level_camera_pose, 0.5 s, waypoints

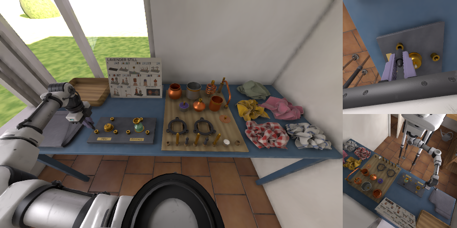R -447 506 389, 0 100 0, 2 0 100, 15. Base. Camera 611, 0 74 68, 100 0 0
R388627347500600500502500600015 B500500500

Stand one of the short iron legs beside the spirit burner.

R389632347501600501502499600000 B500501500
